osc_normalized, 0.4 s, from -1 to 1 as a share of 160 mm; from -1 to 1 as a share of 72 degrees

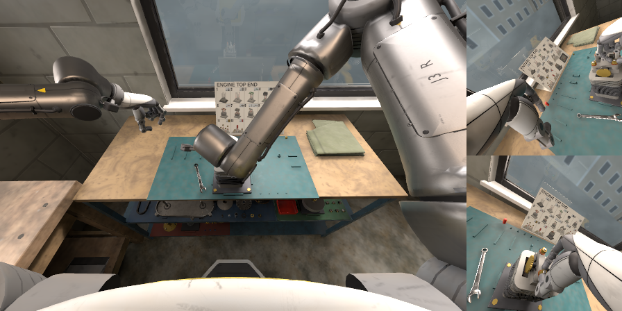R 493 31 210, 3 1 -100, 96 -28 3, 1, tips 18 38 122, 19 62 123, 7 47 71, -11 45 63. L 581 287 296, 0 0 -100, -81 58 0, 13, tips 16 -30 123, 18 -72 124, 7 -47 80, -11 -44 71. Base. Head 0 50. Camera 132 2 669, 64 0 -77, 0 -100 0

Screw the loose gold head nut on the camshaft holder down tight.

[0.000, 0.000, 0.000, 0.000, 0.004, 0.121, 0.98, -0.005, -0.053, 0.017, -0.001, 0.038, 0.015, 0.000, 0.001, 0.005, 0.000, -0.001, 0.010, 0.001, 0.000, 0.000, 0.000, 0.000, 0.000, 0.75, 0.000, 0.000, 0.000, 0.000, 0.000, 0.000, 0.000, 0.000, 0.000, 0.000, 0.000, 0.000, 0.000, 0.000, 0.000, 0.000, 0.000]
